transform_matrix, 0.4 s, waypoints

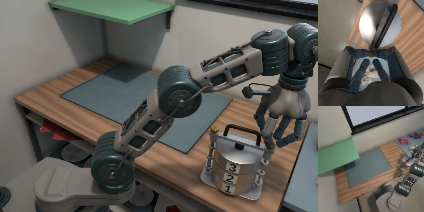R 411 -477 211, 0 0 -100, 97 -25 0, 21, tips 0 -20 157, 20 0 157, 0 20 157, -19 0 158. Base. Camera -223 -524 667, 70 46 -55, 56 -83 2
matrix: 0.251 0.968 0.000 0.411 0.968 -0.251 0.001 -0.477 0.000 -0.001 -1.000 0.211; gripper: 0.021; thumb: 0.000 -0.020 0.157; index: 0.020 0.000 0.157; middle: 0.000 0.020 0.157; ring: -0.019 0.000 0.158
base: 0.000 0.000 0.000

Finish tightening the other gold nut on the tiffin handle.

matrix: -0.512 0.859 -0.002 0.412 0.859 0.512 0.001 -0.477 0.001 -0.001 -1.000 0.210; gripper: 0.008; thumb: 0.000 -0.014 0.157; index: 0.012 0.000 0.157; middle: 0.000 0.012 0.157; ring: -0.011 0.000 0.158
base: 0.000 0.000 -0.001
